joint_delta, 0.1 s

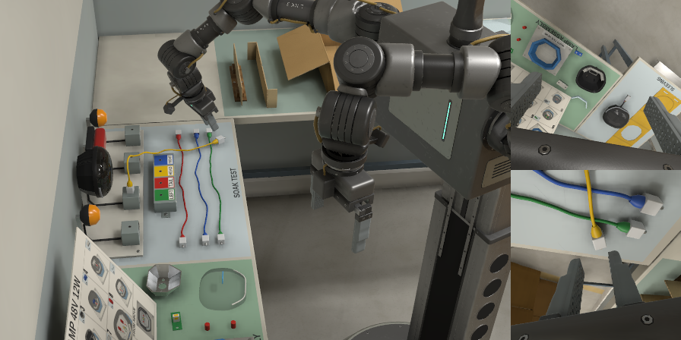R joints 86 66 -130 68 -71 13 -94, 319 -666 86, -38 -5 -92, 12 -99 0, 28. L joints 144 20 -135 84 -77 51 139, 541 275 538, 0 0 -100, 0 100 0, 110. Torso joints 858. Base. Camera 1126 1038 1397, -38 -68 -62, -87 48 1

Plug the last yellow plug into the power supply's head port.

R462487495470526509489500 B500500500
